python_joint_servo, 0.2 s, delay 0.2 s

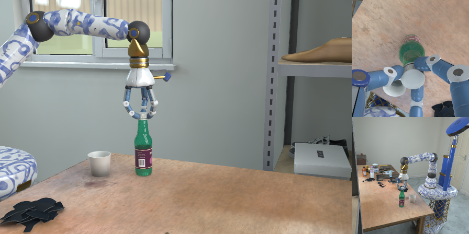R joints -59 40 -54 75 32 79 84, 527 240 948, 1 1 -100, 20 -98 -1, 24, tips 0 -18 144, 24 0 144, -9 17 142. Torso joints 418. Camera 1057 -810 1174, -36 91 -20, 93 37 0
arm.servo_j([-1.025, 0.696, -0.941, 1.314, 0.566, 1.386, 1.475])
arm.gripper.move(0.024)
arm.move_thumb(0.000, -0.018, 0.144)
arm.move_index(0.024, 0.000, 0.144)
arm.move_middle(-0.009, 0.017, 0.142)
torso.move(0.418)

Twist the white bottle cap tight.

arm.servo_j([-1.033, 0.724, -0.960, 1.324, 0.590, 1.380, 1.609])
arm.gripper.move(0.009)
arm.move_thumb(0.000, -0.002, 0.136)
arm.move_index(-0.007, -0.004, 0.131)
arm.move_middle(0.004, -0.003, 0.132)
torso.move(0.417)
